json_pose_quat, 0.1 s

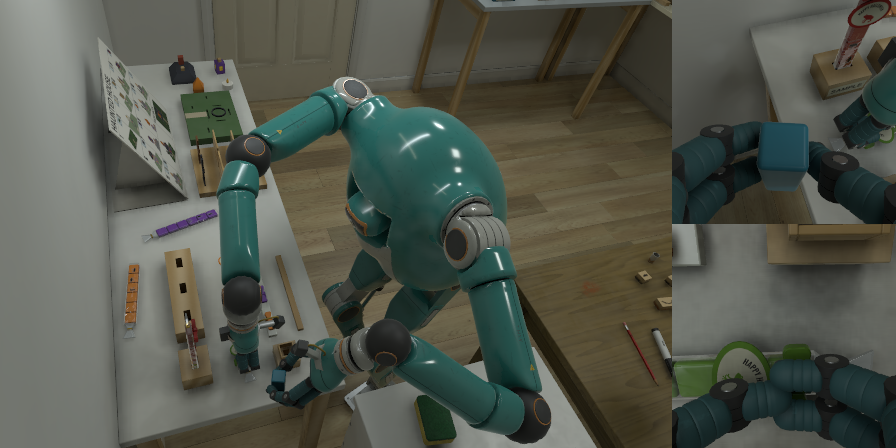R 514 125 17, 0 0 -100, 18 98 0, 0, tips 0 -5 127, 12 1 129, -12 1 129. L 508 271 172, 59 -38 -71, -54 -84 0, 17, tips 0 17 145, 12 -18 146, -12 -17 146. Base. Camera 714 620 1040, -42 -53 -74, -85 51 11
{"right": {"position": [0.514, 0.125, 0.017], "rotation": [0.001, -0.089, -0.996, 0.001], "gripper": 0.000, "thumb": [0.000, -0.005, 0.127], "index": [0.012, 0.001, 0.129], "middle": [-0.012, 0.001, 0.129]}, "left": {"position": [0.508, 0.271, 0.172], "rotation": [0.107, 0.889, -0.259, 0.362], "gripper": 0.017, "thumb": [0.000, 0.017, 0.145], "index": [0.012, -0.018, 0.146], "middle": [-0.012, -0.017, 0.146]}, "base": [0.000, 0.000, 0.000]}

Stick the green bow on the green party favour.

{"right": {"position": [0.513, 0.125, 0.009], "rotation": [0.002, -0.089, -0.996, 0.002], "thumb": [0.000, 0.005, 0.120], "index": [0.012, -0.007, 0.124], "middle": [-0.012, -0.007, 0.124]}, "left": {"position": [0.509, 0.271, 0.172], "gripper": 0.003, "thumb": [0.000, -0.010, 0.131], "index": [0.012, 0.006, 0.136], "middle": [-0.012, 0.007, 0.134]}}
